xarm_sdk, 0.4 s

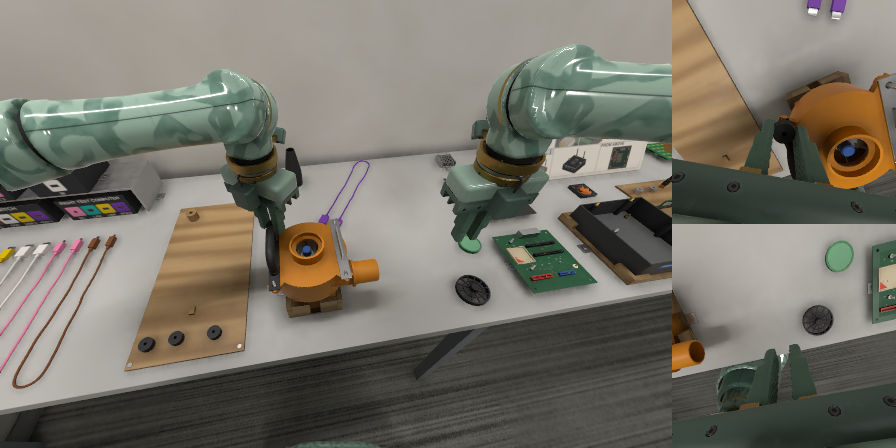R 442 -210 981, 0 -2 -100, 17 -99 2, 14. L 489 118 948, 0 0 -100, -46 -89 0, 23. Base. Head 0 48. Camera 179 0 1291, 67 0 -74, 0 -100 0
right.set_servo_cartesian([441.6, -210.1, 980.6, 178.6, 0.0, 9.5])
right.set_gripper_position(108)
left.set_servo_cartesian([489.0, 117.9, 947.9, -179.9, -0.3, -27.6])
left.set_gripper_position(175)
base.move(0.0, 0.0, 0.0)
head.move(0.0, 47.9)

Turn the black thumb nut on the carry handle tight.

right.set_servo_cartesian([441.4, -210.2, 980.6, 178.6, 0.0, 9.5])
left.set_servo_cartesian([488.6, 117.9, 947.3, -180.0, -0.2, -13.3])
left.set_gripper_position(291)
